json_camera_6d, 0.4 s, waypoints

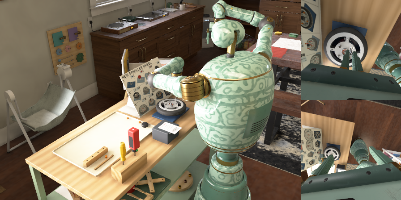R 423 -365 1919, 3 88 47, 98 8 -20, 110. L 168 -43 1988, 2 88 47, 80 27 -54, 10. Base. Camera 1050, -3 -88 -47
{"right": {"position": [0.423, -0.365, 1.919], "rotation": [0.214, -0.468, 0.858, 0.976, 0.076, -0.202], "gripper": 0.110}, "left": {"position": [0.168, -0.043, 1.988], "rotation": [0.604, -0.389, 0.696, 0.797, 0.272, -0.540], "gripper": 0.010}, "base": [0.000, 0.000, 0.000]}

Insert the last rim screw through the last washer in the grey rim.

{"right": {"position": [0.423, -0.365, 1.919], "rotation": [0.214, -0.468, 0.857, 0.976, 0.076, -0.202], "gripper": 0.110}, "left": {"position": [0.170, -0.036, 1.987], "rotation": [0.604, -0.389, 0.695, 0.797, 0.272, -0.540], "gripper": 0.000}, "base": [0.000, 0.000, 0.000]}
